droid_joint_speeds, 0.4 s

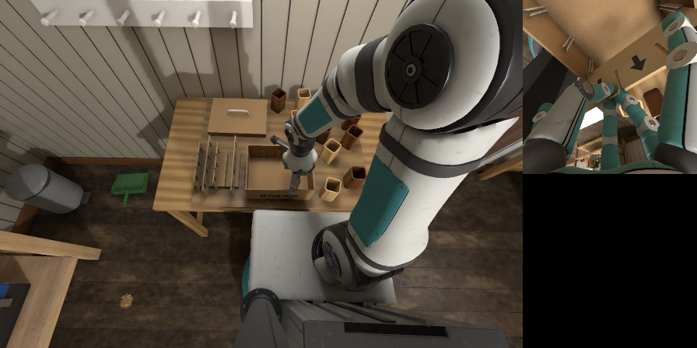R joints -19 11 145 -15 26 122, 355 71 181, 2 -12 -99, 2 -99 12, 0, tips 0 -5 145, 89 -29 145, 6 8 147, -6 8 148, -89 -29 145. Torso joints 759. Base. Camera 2 190 902, 42 2 -91, 4 -100 0

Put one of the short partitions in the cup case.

[0.01, 0.06, 0.00, -0.03, -0.05, 0.03, 0.94, 0.000, 0.000, 0.000, 0.000, 0.000, 0.000, 0.000, 0.000, 0.000, 0.000, 0.000, 0.000, 0.000, 0.000, 0.000, 0.000, 0.000, 0.000, 0.000]
